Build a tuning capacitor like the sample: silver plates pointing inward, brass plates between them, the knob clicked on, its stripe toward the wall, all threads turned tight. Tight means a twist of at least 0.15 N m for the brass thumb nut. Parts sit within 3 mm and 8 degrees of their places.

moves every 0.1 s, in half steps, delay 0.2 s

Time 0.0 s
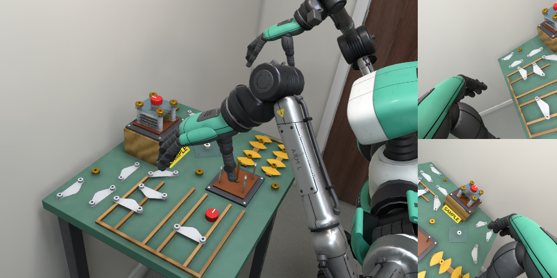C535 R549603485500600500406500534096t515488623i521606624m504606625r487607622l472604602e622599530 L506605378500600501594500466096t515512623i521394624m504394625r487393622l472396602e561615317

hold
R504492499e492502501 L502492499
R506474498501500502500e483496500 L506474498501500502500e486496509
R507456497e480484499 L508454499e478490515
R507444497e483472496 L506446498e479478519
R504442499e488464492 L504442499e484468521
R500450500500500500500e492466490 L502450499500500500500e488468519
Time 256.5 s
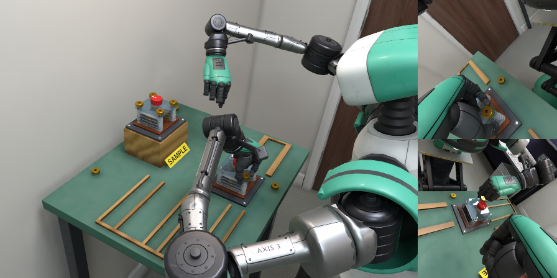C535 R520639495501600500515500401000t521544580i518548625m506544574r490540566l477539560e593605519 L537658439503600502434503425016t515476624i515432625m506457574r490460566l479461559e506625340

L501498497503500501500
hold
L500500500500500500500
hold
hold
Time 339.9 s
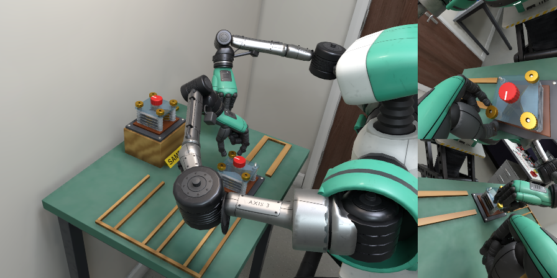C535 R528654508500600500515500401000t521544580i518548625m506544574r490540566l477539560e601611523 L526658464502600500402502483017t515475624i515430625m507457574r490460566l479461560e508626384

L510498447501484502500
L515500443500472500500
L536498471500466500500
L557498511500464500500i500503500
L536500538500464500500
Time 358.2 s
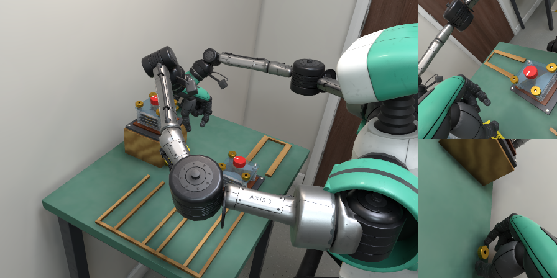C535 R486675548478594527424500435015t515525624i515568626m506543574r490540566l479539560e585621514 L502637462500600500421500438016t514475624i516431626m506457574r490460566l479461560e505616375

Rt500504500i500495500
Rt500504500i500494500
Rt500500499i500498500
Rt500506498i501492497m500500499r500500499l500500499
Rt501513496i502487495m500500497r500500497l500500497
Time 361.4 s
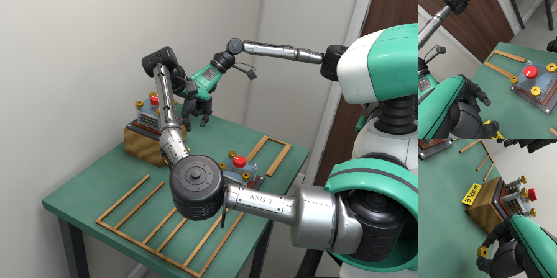C535 R506656517469593519449500414008t516531624i516561625m506545563r490543556l478542551e615613528 L502637462500600500421500438016t514475624i516431626m506457574r490460566l479461560e505616375

R559484412500468500500
R559486412498468501500
R559490412498468501500
R557490412498468501500
R557492412498468501500e513496501
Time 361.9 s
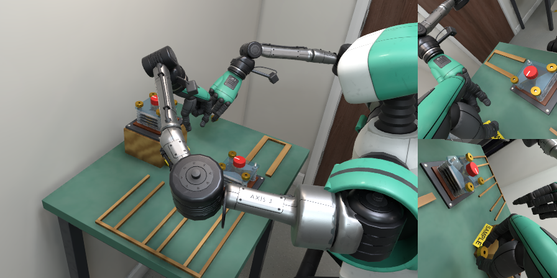C535 R522652494463593508476499403008t516531624i516561625m506545563r490543556l478542551e623613529 L502637462500600500421500438016t514475624i516431626m506457574r490460566l479461560e505616375

R559494412498468501500e506494500
R559496412500470500500e504500500
R557498412500472500500e500502500
R554502418498474501500e497498499
R547504427498480501500
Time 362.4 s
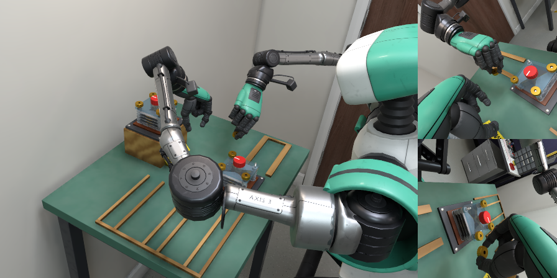C535 R537651470462592498503499400008t517531624i516561625m506545563r490543556l478542551e626613529 L502637462500600500421500438016t514475624i516431626m506457574r490460566l479461560e505616376

R537504445497486499500
R523504464497490499500
R512502481
hold
hold
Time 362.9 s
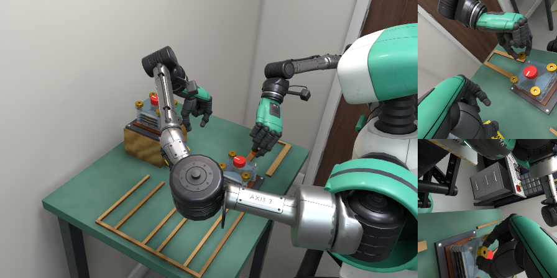C535 R546652455462592491518498402008t517531624i516561625m506545563r490543556l478542551e625613529 L502637462500600500421500438016t514475624i516431626m506457574r490460566l479461560e505616375

hold
R500502500
R501506497
R501510497
R499510498
R500510500
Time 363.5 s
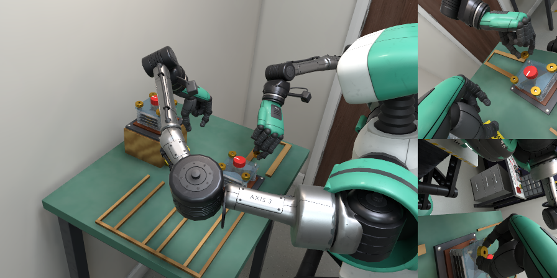C535 R547653454462592491518497402008t517531624i516561625m506545563r490543556l478542551e625613529 L502637462500600500421500438016t514475624i516431626m506457574r490460566l479461560e505616375

R500510500502500499500
R502510499
R501510497
R500508500
R500506500
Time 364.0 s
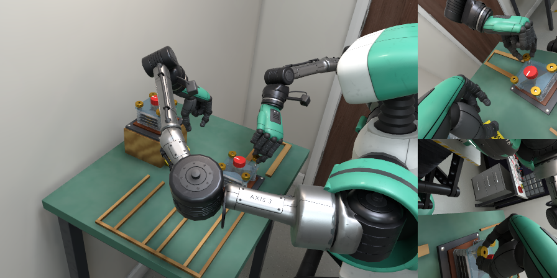C535 R547656454463592492518498402008t517531624i516561625m506545563r490543556l478542551e624614529 L502637462500600500421500438016t514475624i516431626m506457574r490460566l479461560e505616375

R500504500
R500504500
R500504500
R502504499
R502504499
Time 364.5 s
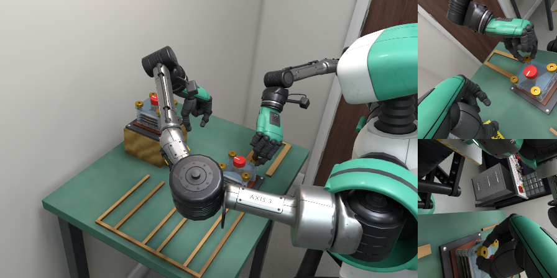C535 R547657454463592491518498402008t517531624i516561625m506545563r490543556l478542551e624615529 L502637462500600500421500438016t514475624i516431626m506457574r490460566l479461560e505616375

Rt501517494
R500504500
R500504500
hold
hold
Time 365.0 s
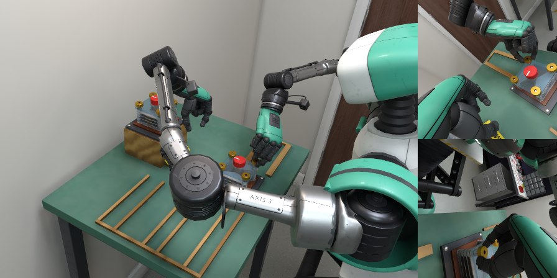C535 R547659454463592491518498402007t516531624i516562625m506545563r490543556l478542551e625615529 L502637462500600500421500438016t514475624i516431626m506457574r490460566l479461560e505616375

R500502500t501508498i501492498
Rt501500500i500499500
Rt500499500i500501500
Rt500498500i500501500
Rt500498500i500502500
Rt500497500i500502500
Rt500496500i500505500m500499504r500498504l501498502
Ri499504500m500499506l501498503
Rt499498500m500500506r500498507l500498505
